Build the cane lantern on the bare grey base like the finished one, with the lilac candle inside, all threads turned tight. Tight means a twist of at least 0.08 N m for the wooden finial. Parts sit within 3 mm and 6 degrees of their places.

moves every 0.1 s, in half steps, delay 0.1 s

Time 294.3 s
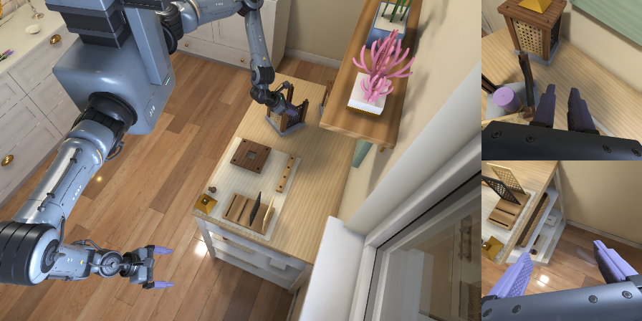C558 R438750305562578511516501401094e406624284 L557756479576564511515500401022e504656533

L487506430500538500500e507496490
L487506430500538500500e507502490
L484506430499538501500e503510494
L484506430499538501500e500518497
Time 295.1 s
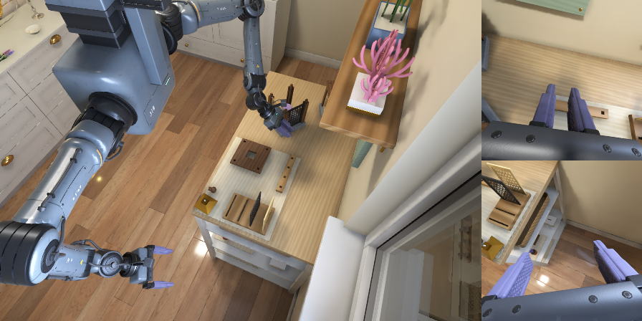C558 R438750305562578511516501401094e406624284 L550759449570564469460500408022e505660530

L481508433500538500500e493530502
L482506434500538500500e494530497
L482506434500536500500e498524493
L481506433499536501500
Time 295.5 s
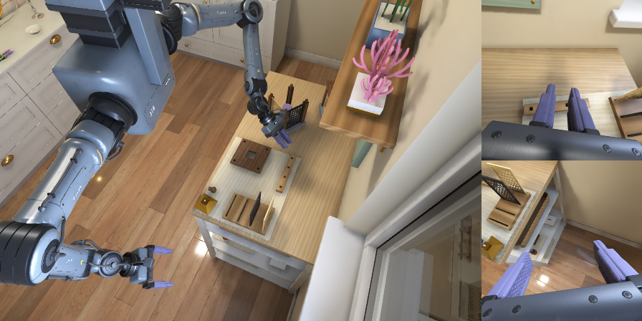C558 R438750305562578511516501401094e406624284 L546760434559564451436501423022e504667530

L480506431499536501500
L480504431500536500500e515508470
L480506434500538500500e511512474
L478508436500538500500e515508467
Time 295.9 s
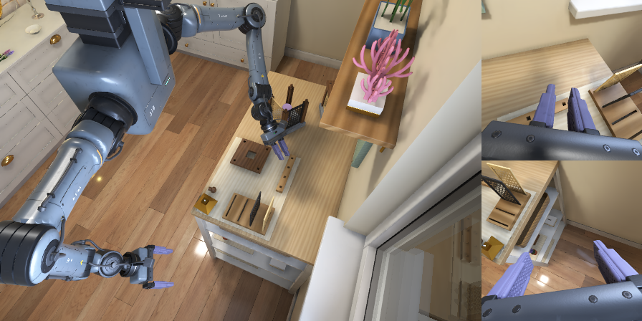C558 R438750305562578511516501401094e406624284 L542761419544564437417500444022e506670524

L478506436500536500500e520504456
L480504434500536500500
L480504437500536500500
L480506437500536500500
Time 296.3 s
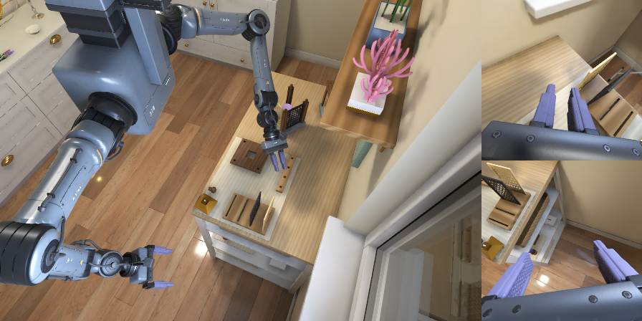C558 R438750305562578511516501401094e406624284 L537763404524564427405501469022e510671515

L478506436500536500500
L477506437500536500500
L478506438500536500500
L478506438500536500500
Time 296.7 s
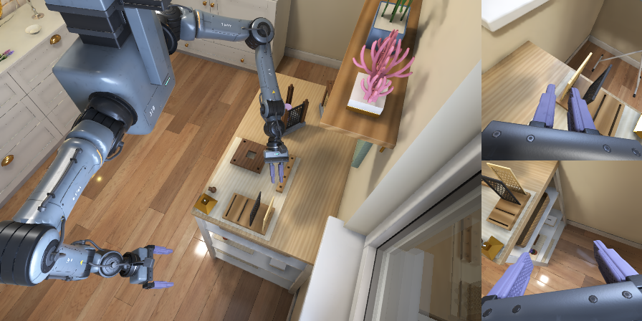C558 R438750305562578511516501401094e406624284 L532764390504564423400501496022e514671502

L478504438500536500500
L477506440500536500500
L480506443500536500500
L481506447500532500500
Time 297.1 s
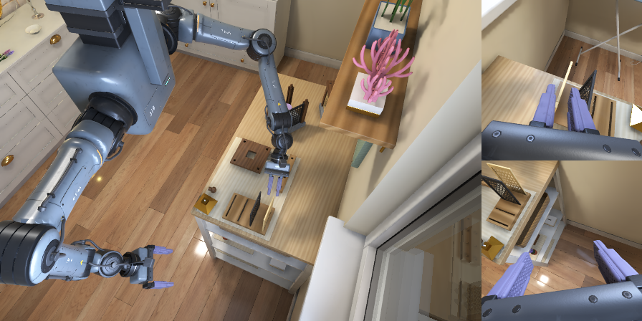C558 R438750305562578511516501401094e406624284 L527765377482564425403501524022e515672486

L486504459500524500500
L491504475500516500500
L495502490
hold
